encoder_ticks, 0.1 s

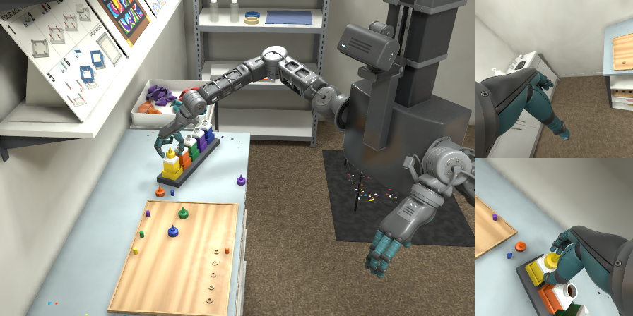R joints 43 103 -60 96 80 -41 34, 453 -656 127, -1 4 -100, 89 -46 -3, 51, tips 15 14 124, 24 80 125, 6 79 125, -10 40 66. L joints 81 78 -46 123 82 -93 41, 451 339 378, 1 0 -100, -100 0 -1, 96, tips 15 12 123, 21 -106 124, 4 -106 125, -13 -107 122. Torso joints 506. Base. Camera 1149 761 1103, -49 -69 -54, -81 58 0
2541,3215,1364,3143,2956,1585,2432,51,15,14,124,24,80,125,6,79,125,-10,40,66,2969,2941,1528,3449,2983,987,2516,96,15,12,123,21,-106,124,4,-106,125,-13,-107,122,506,0,0,2048

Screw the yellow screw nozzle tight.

2566,3210,1334,3086,3186,1627,2060,51,15,14,124,24,80,125,6,79,125,-10,40,66,2969,2940,1528,3449,2982,987,2516,96,15,12,123,21,-106,124,4,-106,125,-13,-107,122,506,0,0,2048
